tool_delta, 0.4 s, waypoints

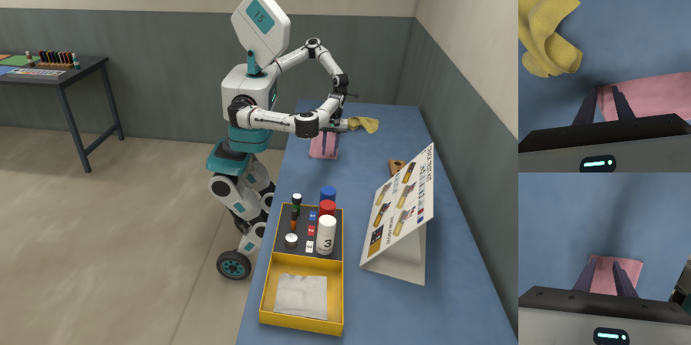R 316 861 1407, 0 100 0, -98 0 18, 40. L 386 860 1644, 0 100 1, -18 0 -98, 37. Base. Camera 888, -1 57 82, 100 1 0

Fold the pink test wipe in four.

R501501510500500500500 L500500509500500500500 B500500500
